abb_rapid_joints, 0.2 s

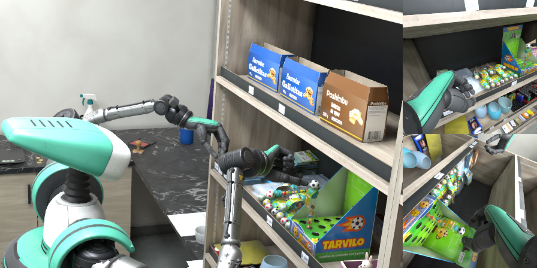R joints 88 52 -39 113 65 -71 -47, 538 -182 185, 91 -23 -33, 24 97 -1, 17, tips 15 24 124, 15 70 125, 6 43 74, -10 40 66, -21 39 60. L joints -9 109 42 113 117 -45 38, 472 196 124, 19 -55 -81, -95 10 -30, 5, tips 15 -37 125, 21 -57 125, 4 -57 125, -13 -57 122, -28 -60 109. Torso joints 308. Base. Camera -201 -1465 745, 33 89 -30, 94 -33 5
T_ROB_R: MoveAbsJ [87.8,52.3,-38.9,113.3,65.3,-70.9,-47.5], vmax, fine, tool0;
T_ROB_R: g_MoveTo 17.5;
T_ROB_R: Set_thumb [14.9,24.1,124.4];
T_ROB_R: Set_index [15.0,69.7,125.3];
T_ROB_R: Set_middle [6.3,43.4,74.2];
T_ROB_R: Set_ring [-9.7,40.1,66.3];
T_ROB_R: Set_little [-21.5,39.0,59.6];
T_ROB_L: MoveAbsJ [-9.3,108.6,42.1,113.3,116.6,-44.9,37.7], vmax, fine, tool0;
T_ROB_L: g_MoveTo 5.2;
T_ROB_L: Set_thumb [14.7,-36.8,124.5];
T_ROB_L: Set_index [21.2,-57.1,125.2];
T_ROB_L: Set_middle [4.1,-56.7,125.1];
T_ROB_L: Set_ring [-12.5,-57.2,121.8];
T_ROB_L: Set_little [-27.8,-59.6,109.4];
Set_torso [308.2];
Set_base [0.0,0.0,0.0];

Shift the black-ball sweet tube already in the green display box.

T_ROB_R: MoveAbsJ [87.4,51.0,-39.5,110.2,64.9,-69.5,-49.3], vmax, fine, tool0;
T_ROB_R: g_MoveTo 17.7;
T_ROB_R: Set_thumb [14.8,23.9,124.4];
T_ROB_R: Set_index [15.4,69.1,125.1];
T_ROB_R: Set_middle [6.1,43.2,74.1];
T_ROB_R: Set_ring [-9.7,40.5,66.2];
T_ROB_R: Set_little [-21.5,39.0,59.9];
T_ROB_L: g_MoveTo 5.3;
T_ROB_L: Set_thumb [14.6,-36.7,124.1];
T_ROB_L: Set_index [21.2,-57.2,125.2];
T_ROB_L: Set_middle [4.1,-56.9,125.2];
T_ROB_L: Set_ring [-12.5,-57.1,121.8];
T_ROB_L: Set_little [-27.8,-59.4,109.4];
Set_base [-0.1,0.0,0.0];
